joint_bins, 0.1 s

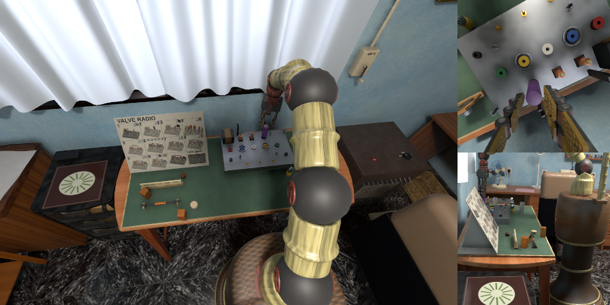R joints 16 37 23 66 0 53 15, 721 -194 170, 1 0 -100, 51 86 1, 37. Torso joints 263. Base. Camera 51 173 959, 56 -13 -82, -23 -97 0

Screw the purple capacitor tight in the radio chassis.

128 128 128 128 128 128 85 71 128 128 128 128
